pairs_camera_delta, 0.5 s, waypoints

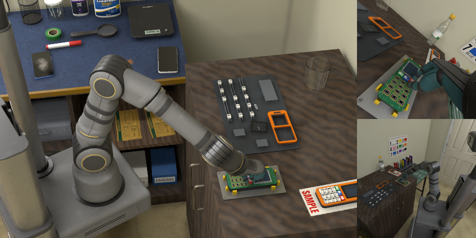R 196 167 1628, -1 58 81, 99 -10 8, 0, tips 13 31 105, 14 50 105, 6 37 57. Base. Camera 1305, -1 -71 -70

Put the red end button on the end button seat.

position x=+0 y=+0 z=+0 grip=+4 thumb thumb_x=+0 thumb_y=-3 thumb_z=+0 index index_x=+0 index_y=+3 index_z=+0 middle middle_x=+0 middle_y=+0 middle_z=+0 | base forward=+0 left=+0 turn_left=+0.0
